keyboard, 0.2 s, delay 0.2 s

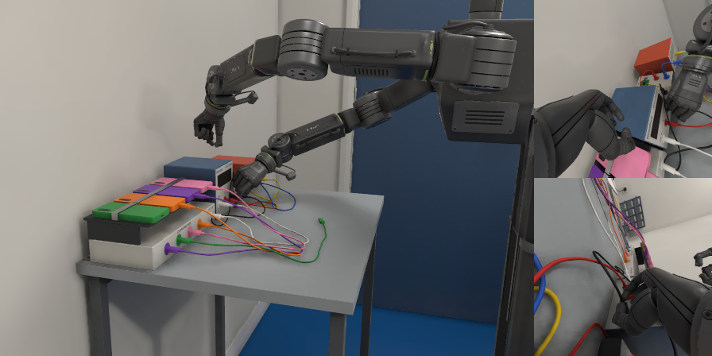R -76 400 1382, -57 82 -4, -28 -24 -93, 0, tips 15 30 90, 16 48 91, 6 37 57, -8 35 50, -19 35 45. L -135 240 1302, 0 100 0, 52 0 -85, 7, tips 15 -26 90, 15 -53 92, 5 -37 62, -8 -34 55, -18 -33 50. Base. Camera 1255, 0 24 97, 100 -1 0

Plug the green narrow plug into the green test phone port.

R> d16 r19 w1 k1 e1 z7 thumb 0 1 0 index -1 -1 0 middle -1 0 0 L> d8 f4 e3 j1 x1
